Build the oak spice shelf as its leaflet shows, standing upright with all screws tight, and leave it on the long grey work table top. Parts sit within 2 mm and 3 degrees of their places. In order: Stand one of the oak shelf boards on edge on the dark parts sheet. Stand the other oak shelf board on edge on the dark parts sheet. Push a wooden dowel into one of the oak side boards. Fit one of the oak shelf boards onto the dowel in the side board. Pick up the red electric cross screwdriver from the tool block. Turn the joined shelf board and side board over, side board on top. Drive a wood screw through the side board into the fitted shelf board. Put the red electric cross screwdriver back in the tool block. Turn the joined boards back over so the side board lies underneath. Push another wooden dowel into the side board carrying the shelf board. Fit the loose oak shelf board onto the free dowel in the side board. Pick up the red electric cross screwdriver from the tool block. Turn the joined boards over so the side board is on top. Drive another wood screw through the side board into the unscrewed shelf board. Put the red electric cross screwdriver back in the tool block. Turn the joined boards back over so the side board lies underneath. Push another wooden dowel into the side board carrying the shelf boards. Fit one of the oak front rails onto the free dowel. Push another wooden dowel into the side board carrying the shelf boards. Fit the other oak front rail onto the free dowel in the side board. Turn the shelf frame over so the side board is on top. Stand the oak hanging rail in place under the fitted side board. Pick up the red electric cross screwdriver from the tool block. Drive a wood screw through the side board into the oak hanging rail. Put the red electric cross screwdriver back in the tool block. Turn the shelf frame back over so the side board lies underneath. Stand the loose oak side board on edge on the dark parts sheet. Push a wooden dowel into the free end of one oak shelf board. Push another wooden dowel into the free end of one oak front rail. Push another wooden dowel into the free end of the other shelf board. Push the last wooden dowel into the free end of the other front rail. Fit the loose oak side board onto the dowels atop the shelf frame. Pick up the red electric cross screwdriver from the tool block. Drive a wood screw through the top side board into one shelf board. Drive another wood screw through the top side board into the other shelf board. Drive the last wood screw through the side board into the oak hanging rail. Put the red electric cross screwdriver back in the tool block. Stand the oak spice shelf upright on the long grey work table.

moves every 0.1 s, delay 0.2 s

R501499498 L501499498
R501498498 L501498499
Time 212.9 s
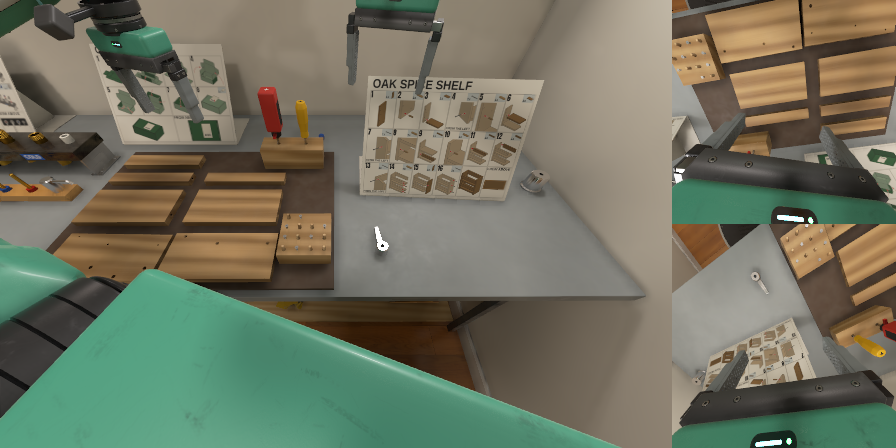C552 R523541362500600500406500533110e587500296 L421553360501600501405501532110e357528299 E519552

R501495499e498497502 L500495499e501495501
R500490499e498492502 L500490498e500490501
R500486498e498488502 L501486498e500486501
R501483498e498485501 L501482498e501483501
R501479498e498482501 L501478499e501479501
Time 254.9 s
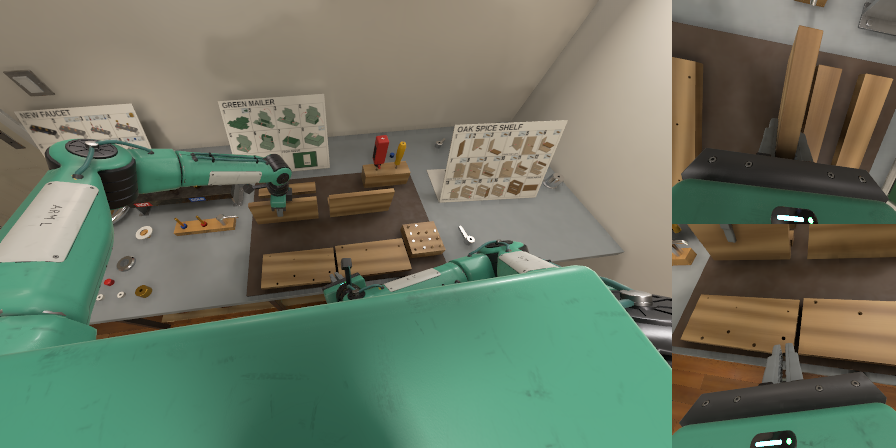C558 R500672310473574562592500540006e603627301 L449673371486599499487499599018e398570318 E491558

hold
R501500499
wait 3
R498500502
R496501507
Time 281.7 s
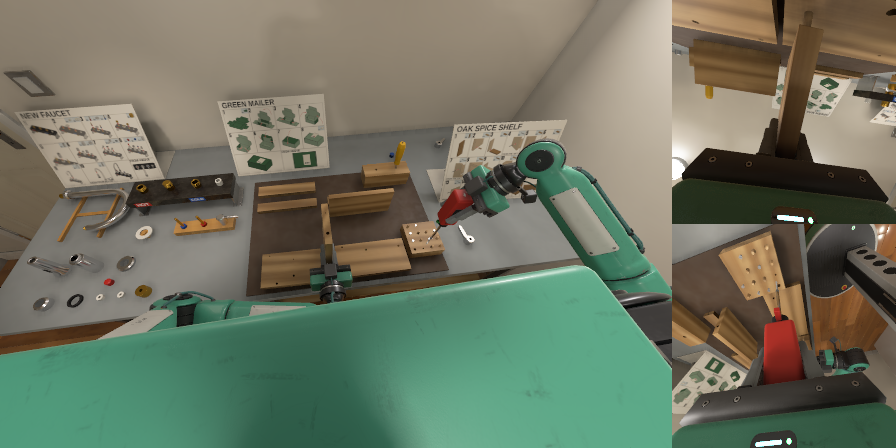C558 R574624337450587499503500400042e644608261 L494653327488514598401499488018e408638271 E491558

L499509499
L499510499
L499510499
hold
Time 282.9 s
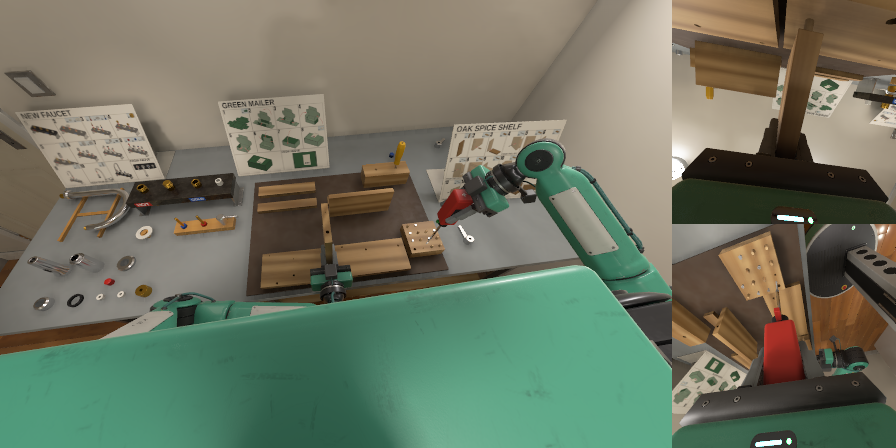C558 R574624337450587499503500400042e644608262 L494654328488515598401500488018e408639271 E491558

L499496500
L500501499
L500504499e502499503
L499505499
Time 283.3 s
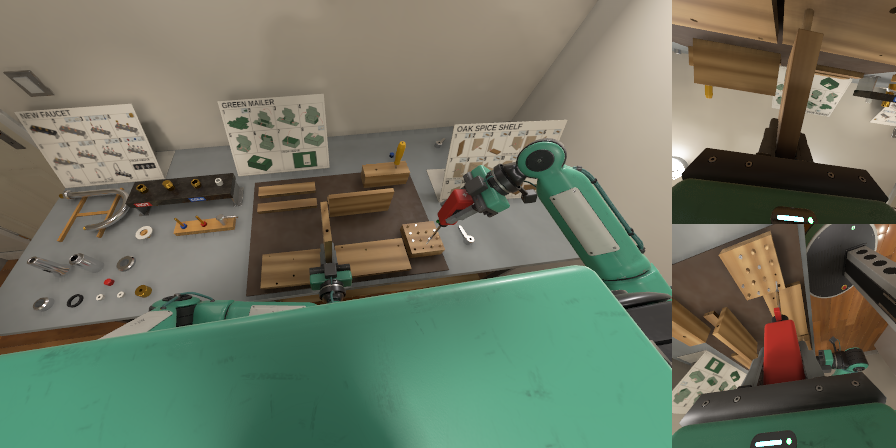C558 R574624337450587499503500400042e644608261 L494652328488514598401500488018e408639271 E491558

L499505499
L499506499
L499507499
hold
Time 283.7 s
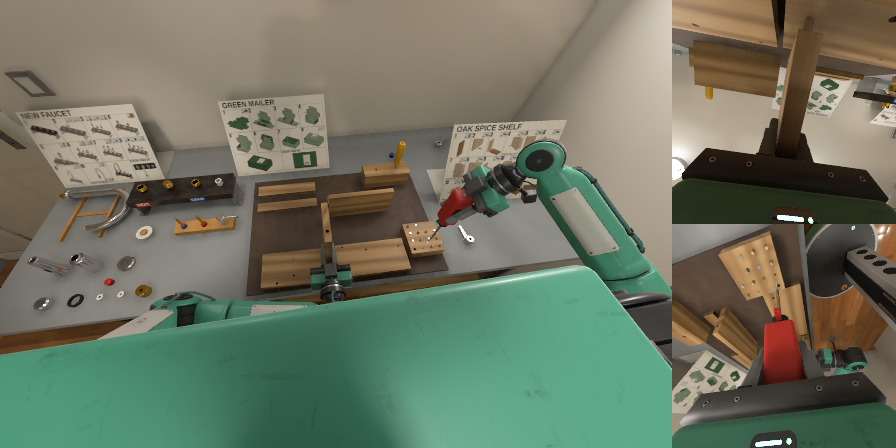C558 R574624337450587499503500400042e644608262 L494654328488514598401500488018e408639271 E491558

L498507499
hold
L498507498
hold
hold
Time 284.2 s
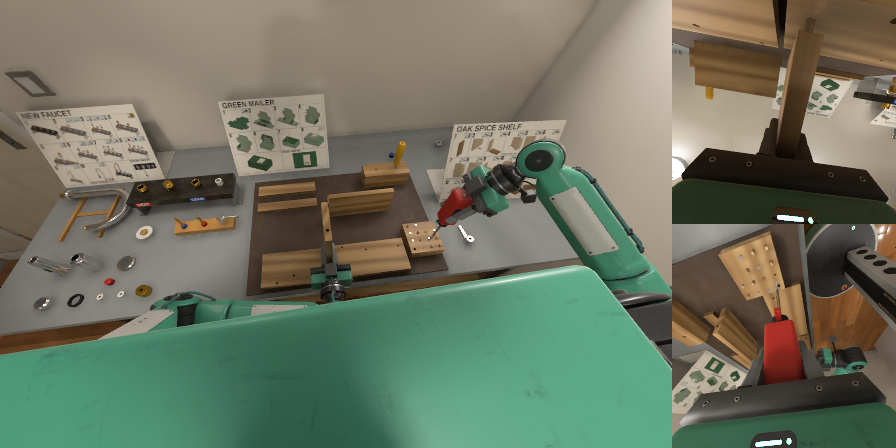C558 R574624337450587499503500400042e644608262 L494654329488514598401500488018e408639272 E491558

L498503499
L498500499
L498496499
L498493498
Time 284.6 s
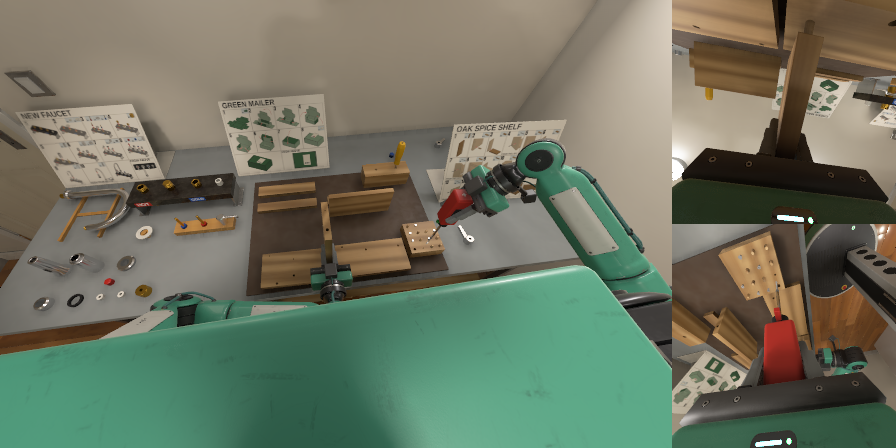C558 R574624337450587499503500400042e644608262 L494654328488515598401500488017e408639271 E491558

L499494495
L500497494
L500501495
L500503498
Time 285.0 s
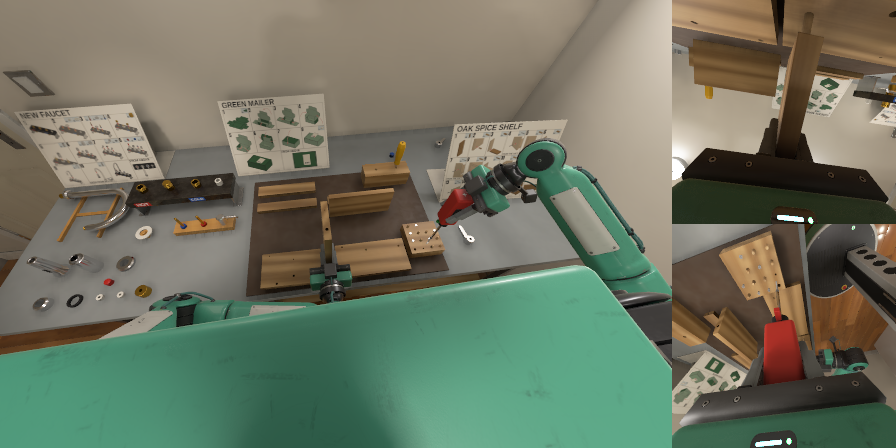C558 R574623337450587499503500400042e644608261 L494653327488514598401500488018e408639270 E491558

L499505499
L499504499
L499505499e501499502
hold
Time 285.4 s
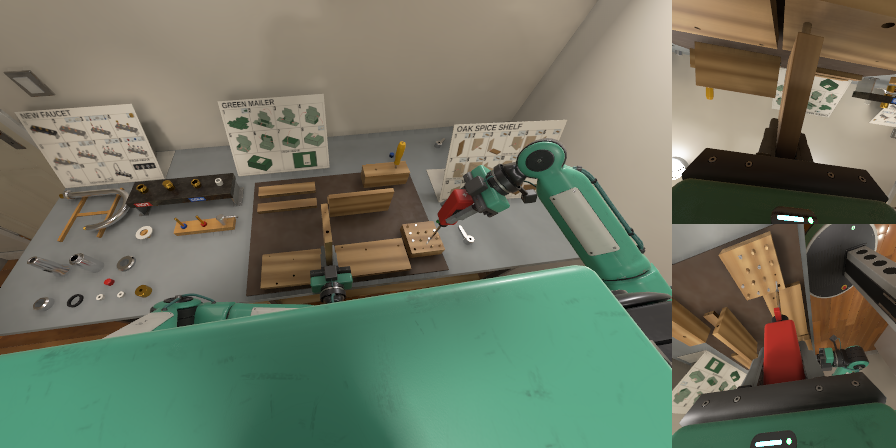C558 R574624337450587499503500400042e644608261 L494654327488514598401500488018e408639270 E491558

L499502499
hold
hold
L499502499
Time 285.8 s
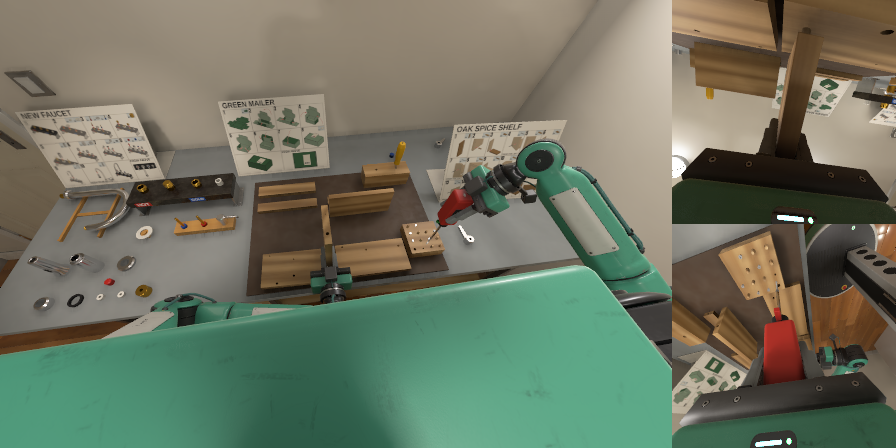C558 R574624337450587499503500400042e644608261 L494655327488513598401500488018e408639270 E491558

L499503499
L499506499
L499508499
L499509500
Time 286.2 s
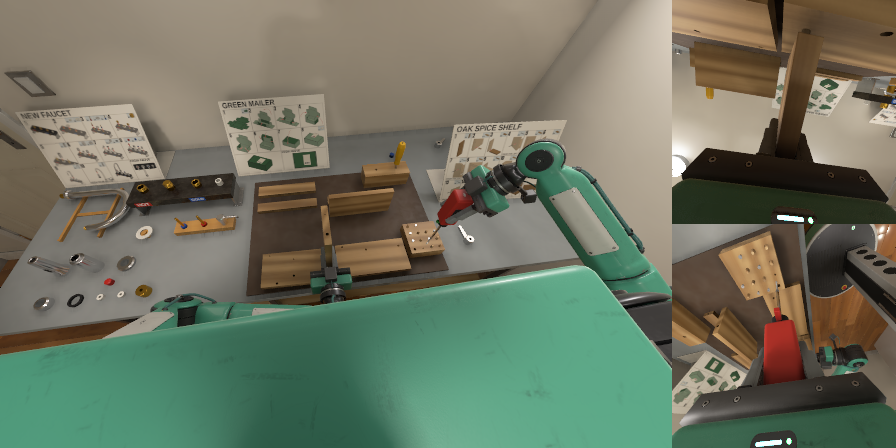C558 R574624337450587499503500400042e644608262 L494656327488512598401500488018e408639270 E491558

L500511500
L500512501
L499513501
L499514501
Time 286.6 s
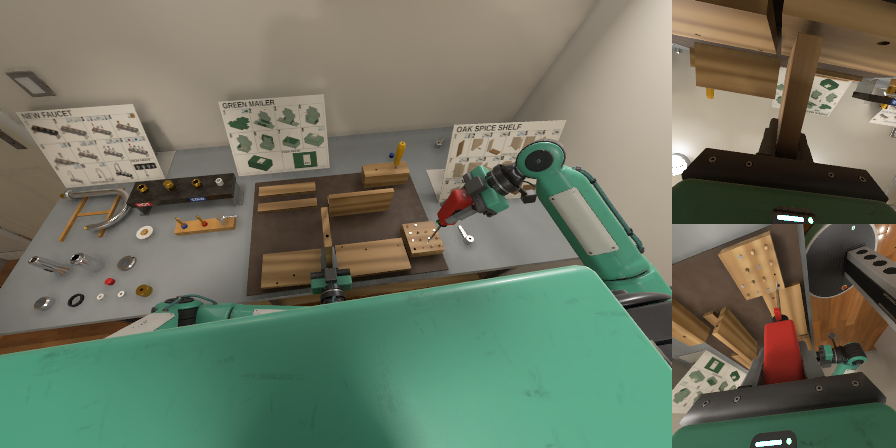C558 R574624337450587499503500400042e644608262 L494657327488511599401501488018e409640270 E491558

L499516501
L499515501
L499516501
L499513502
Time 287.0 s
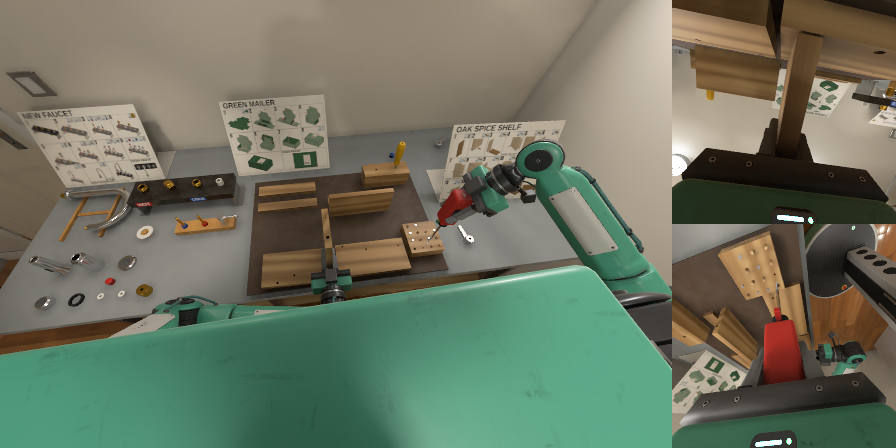C558 R574624338450587499503500400042e644608263 L494659327488511599401501488018e409640270 E491558

L499511502
L499506502e501499503
L499502502
L499500502
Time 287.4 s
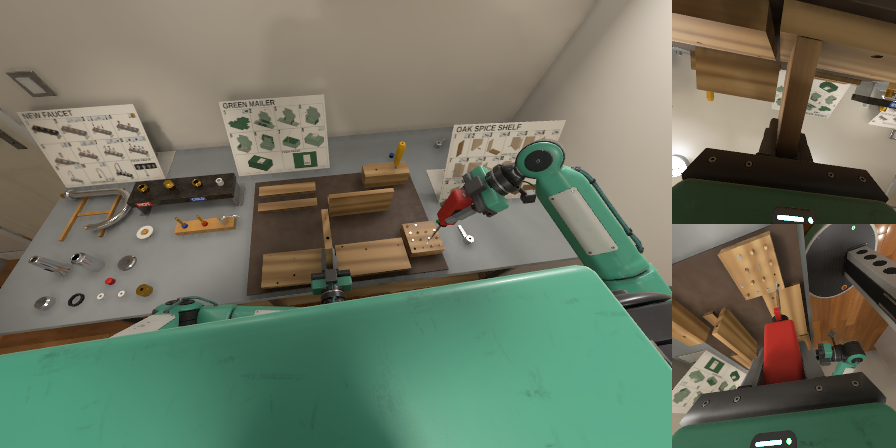C558 R574624338450587499503500400042e644608263 L494659327488512599401501488018e409640270 E491558

L499498501
hold
hold
hold
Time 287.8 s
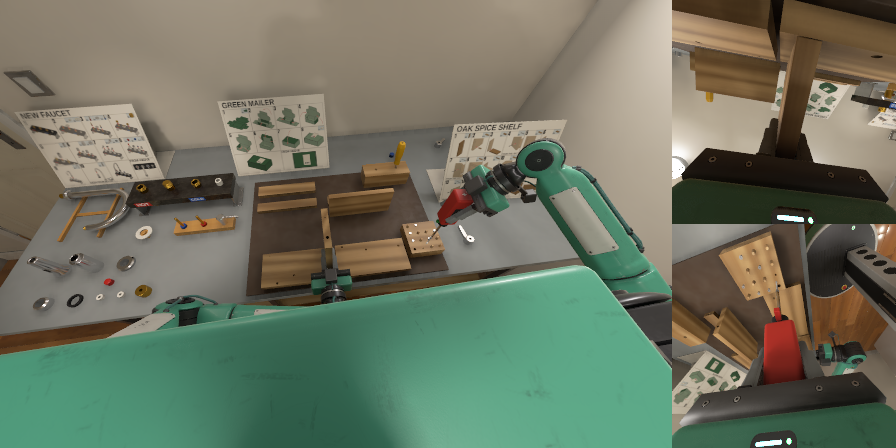C558 R574624337450587499503500400042e644608261 L494659327488513598401501487018e409640269 E491558

hold
L499498499499500502500
hold
hold
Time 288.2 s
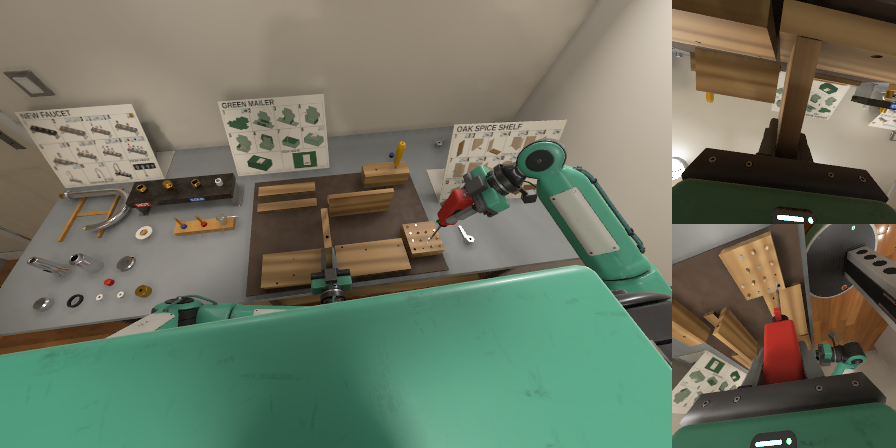C558 R574624337450587499503500400042e644608261 L494659327488514598401501488018e409640269 E491558

hold
hold
hold
hold
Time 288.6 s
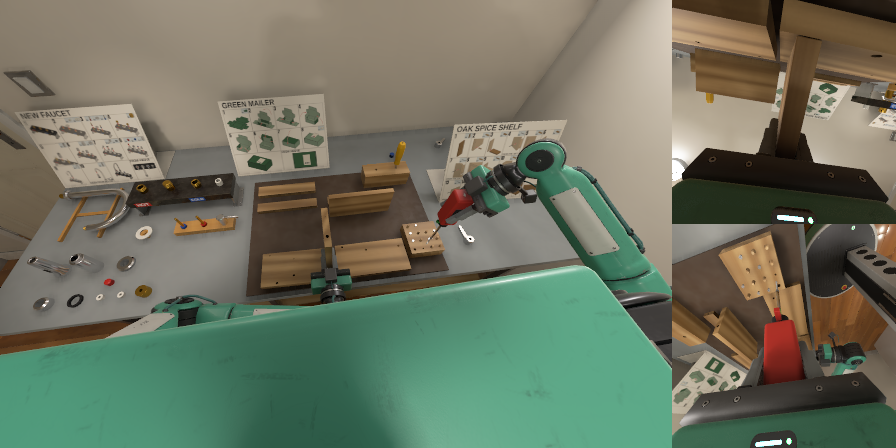C558 R574624337450587499503500400042e644608261 L494659327488514598401500488018e408640269 E491558

hold
R493490504500502500500
R486480511500504500500
R477468520501506500500
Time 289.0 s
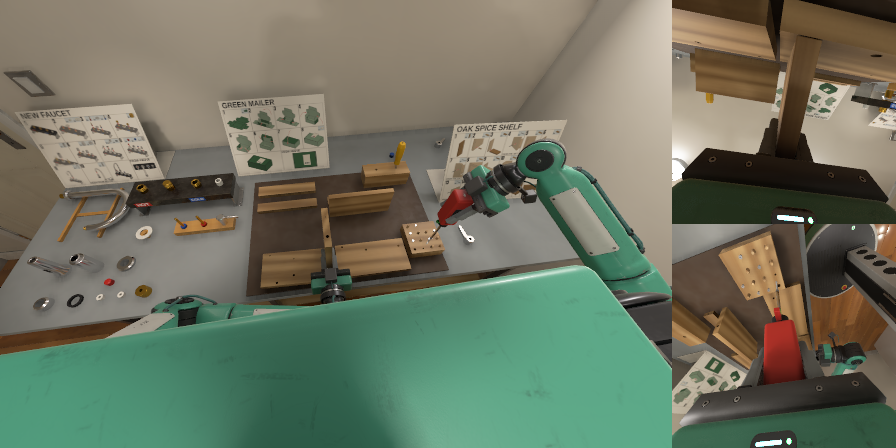C558 R574623337450587499503500400042e644608261 L494659327488514598401500488018e408640269 E491558

R471460526501508500500e488497550 L499497499
R468456529500510500500e481498557 L499489499500501502500
R466455530500510500500e483488557 L499478499500501501500
R466455529501510500500e483480555 L499463499500500495500
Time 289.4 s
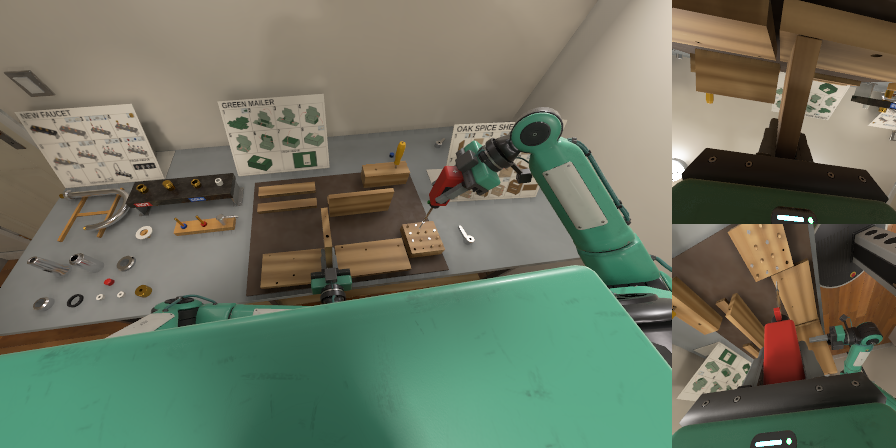C558 R564610347451587504492500400042e641606276 L494658327488515598401500488018e408639269 E491558

R468455528501510500500e482475553 L498454500499500489500
R468455528501510501500e478475551 L497451502498500483500
R467455528501509501500e477472548 L495452504497500479500
R467456528501509501500e474471545 L494456506497499477500
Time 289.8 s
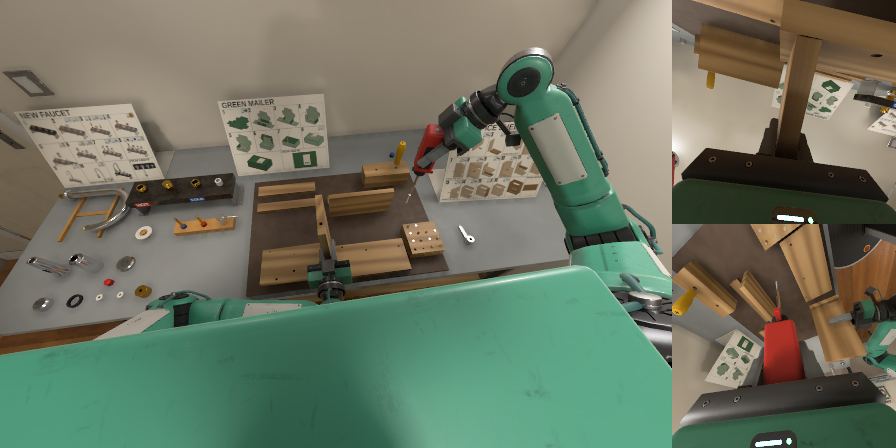C558 R550592359452587511478500403042e634599300 L494643327491519598401512488018e407638271 E491558

R469457527501509501500e472473541 L492459508498498477500
R473463522500506501500e479472532 L490464510498498477500
R479471516500503501500e483475524 L488468511498498476500
R486480510e488485515 L487473512498497476500
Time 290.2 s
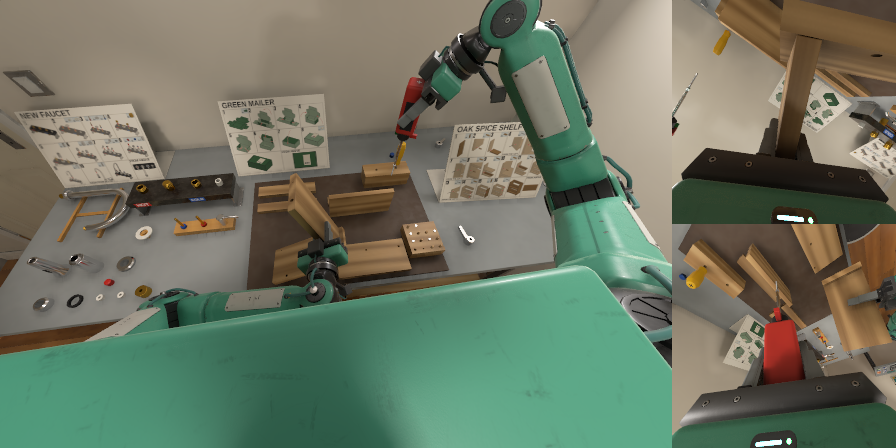C558 R537574372453587518465500406042e623587319 L491625330497526596412545485018e404636271 E491558

R491487505e490494510 L486477513498497477500
R496493501501500500500 L485483515498497477500e486497494
L483488516498496476500e485497490
L482493516498496476500e484499486
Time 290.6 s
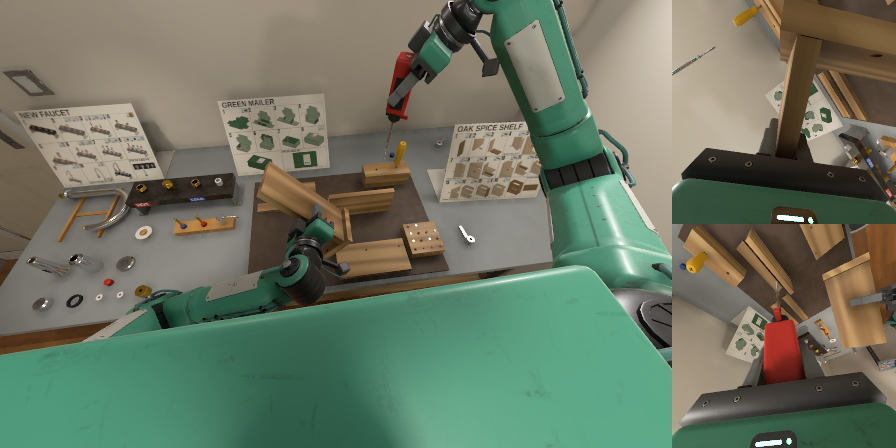C558 R532567376453586518464500407042e617579326 L486615336504530595435573480018e401636270 E491558

L482498516499496476500e484500484
L482503517499496476500e484500482
L482506517499496476500e485500480
L483509517499497475500e486501478
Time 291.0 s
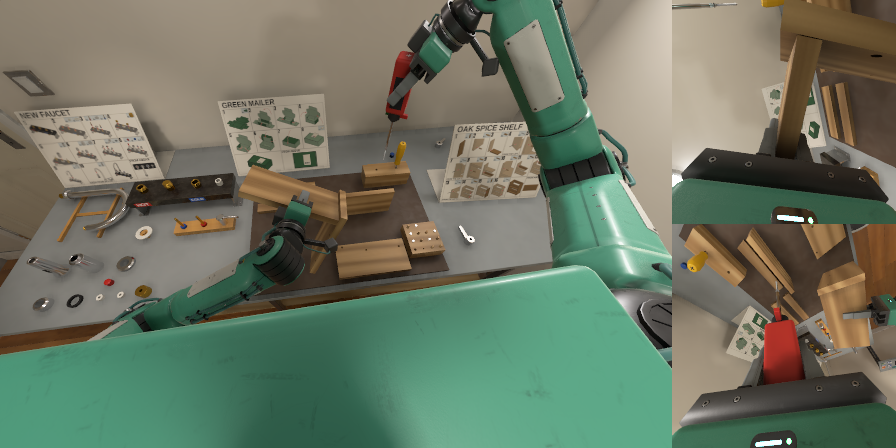C558 R532567376453586519464500407042e617579326 L479614344510531595467591474018e394635264 E491558

L483512516500497475500e488502477
L484512515500497475500e495506474
L485512514500498475500e508514467
L487511513500499475500e520520463
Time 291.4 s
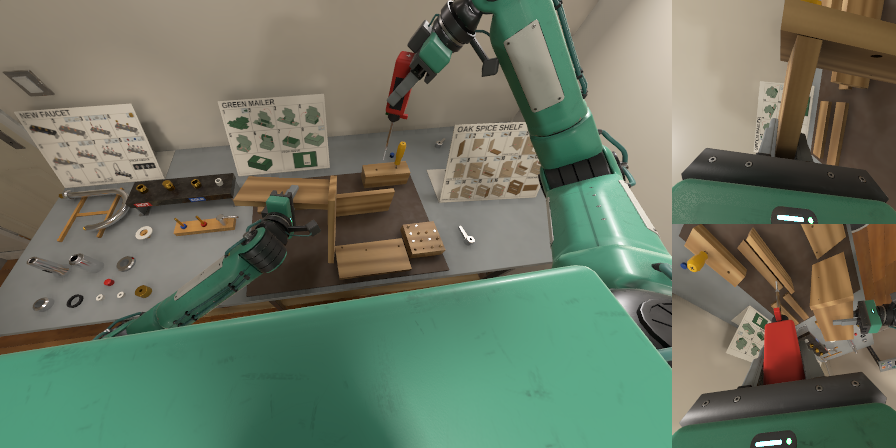C558 R532567376453586519464500407042e617579326 L472619352517527595504596472018e389636254 E491558

L488512512500499475500e528522463
L490512511500499474500e533520466
L491512509499499474500e535517470
L493511506499500474500e533514475
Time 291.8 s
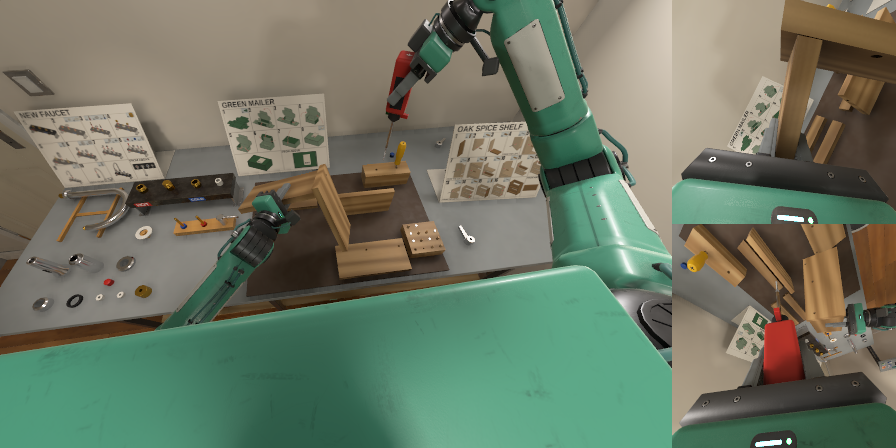C558 R532567376453586519464500407042e617579326 L466624359525519595538588472018e396643240 E491558

L495511504500501474500e529511480
L497511503500502474500e525509484
L499510501499502474500e518505489
L500510499498503474500e510502493
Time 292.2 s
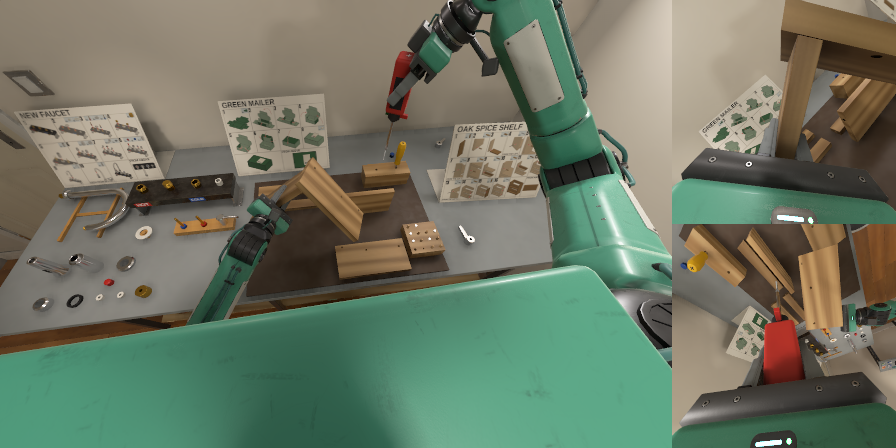C558 R532567376453586519464500407042e617579326 L463630362532510594568568471018e408649229 E491558

L501510498498503474500e500500497
L501510498498504474500e489497502
L501510498497505475500e479494507
L500510498497505477500
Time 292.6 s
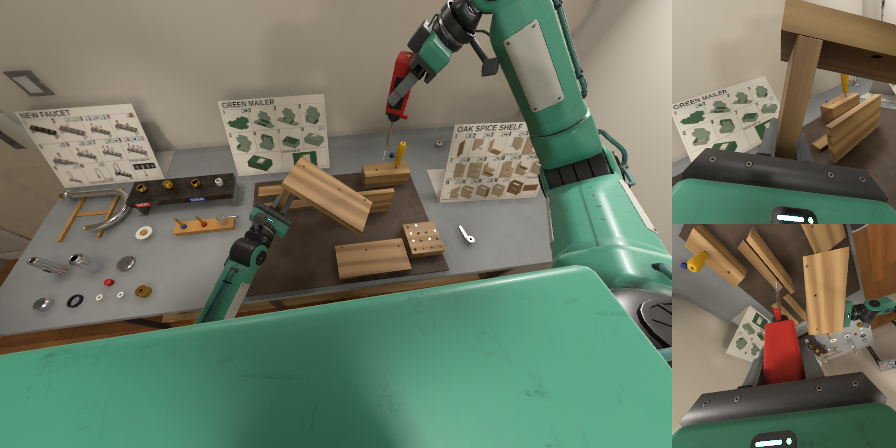C558 R532567376453586519464500407042e617579327 L463635363538499593586537466018e412650225 E491558

L500512498496505479500e465487517
L499515498497504485500e467486519
L498519498498502491500e476489516
L500517498e487493512
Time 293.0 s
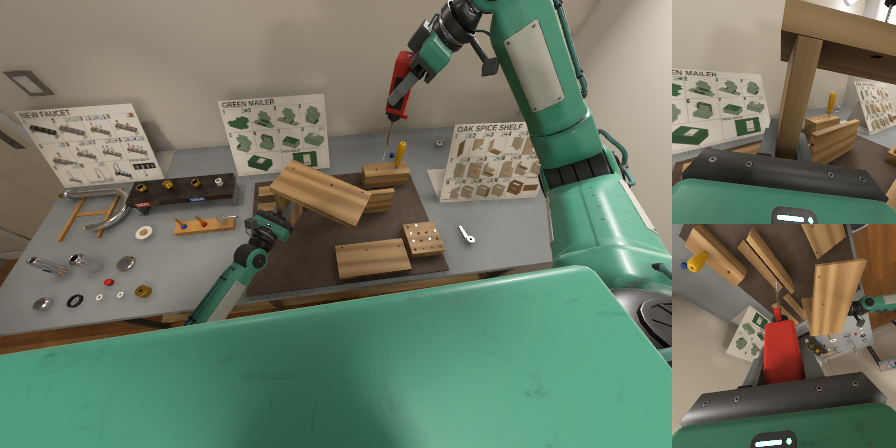C558 R532567376453586519464500407042e617579326 L464640363543490590590508458018e401646228 E491558

L500512498e494496509
L500507498e497498506
L500504499e498499505
L500501499e499500505
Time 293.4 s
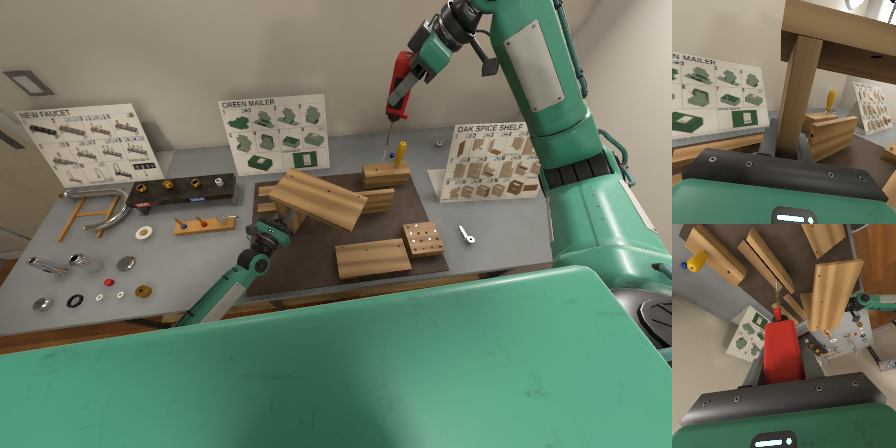C558 R532567376453586519464500407042e617579326 L464648362543489589590504457018e394643232 E491558

L500501499e499500504
Le500500503
L500501499
hold
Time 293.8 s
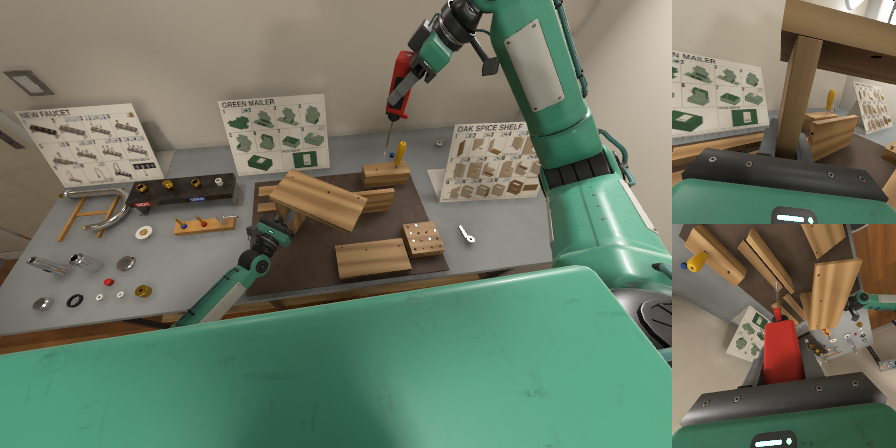C558 R532567376453586519464501407042e617579327 L464649363543488589590504457018e393642234 E491558

hold
hold
R490498495500502500500
R477499490500503500500
R462499484500504500500
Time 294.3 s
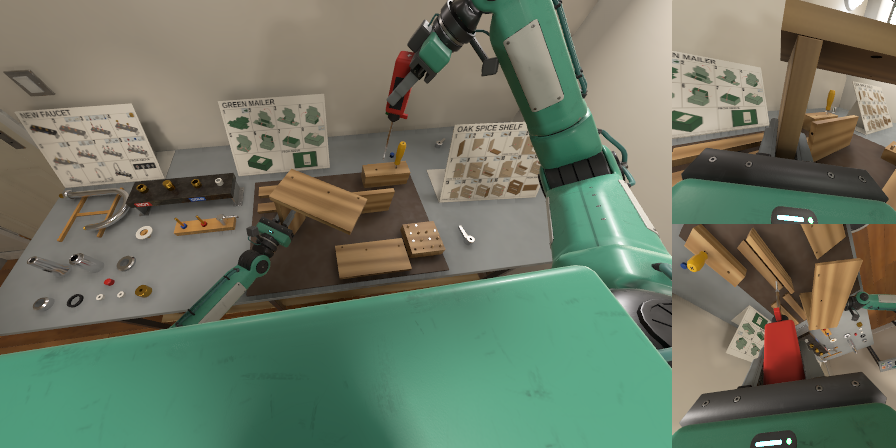C558 R532567377453586519464500407042e617579327 L464649363543488589590504457018e393642234 E491558

R451499479500505500500
R446499477500506500500
R445499477500507500500e467487520
R446499477500507500500e467484519
